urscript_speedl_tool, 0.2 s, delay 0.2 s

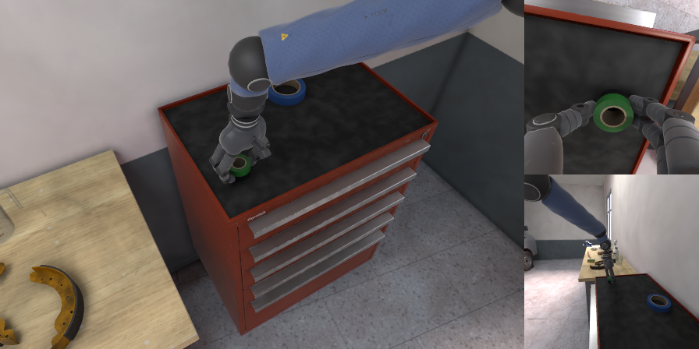R -50 727 626, -10 99 13, -81 0 -59, 49, tips 0 -35 176, 15 37 178, -15 36 178. Camera 757, 1 77 64, 100 -1 0

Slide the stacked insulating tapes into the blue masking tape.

speedl(in_tool([-0.086, -0.111, -0.116, 0.00, 0.00, 0.00]), a=5)
rq_move(198)
set_thumb([0.000, 0.000, 0.000])
set_index([0.000, 0.000, 0.000])
set_middle([0.000, 0.000, 0.000])
